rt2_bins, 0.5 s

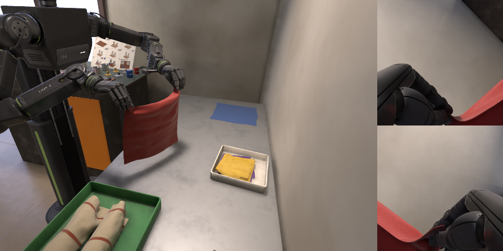R 506 -232 1104, 64 -7 -76, 74 -20 64, 0, tips 12 37 105, 17 44 106, 2 39 105, -11 38 102, -23 40 92. L 612 -24 1111, 51 -39 -76, -61 46 -64, 0, tips 10 -34 105, 17 -40 105, 2 -38 105, -11 -38 102, -23 -40 92. Base. Camera 858 -811 1383, -21 85 -48, 97 25 3

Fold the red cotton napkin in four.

0 127 127 128 128 128 128 255 128 128 128 128 128 128 128 128 128 128 128 128 128 128 128 128 127 128 128 128 128 255 128 128 128 128 128 128 128 128 128 128 128 128 128 128 128 130 131 127
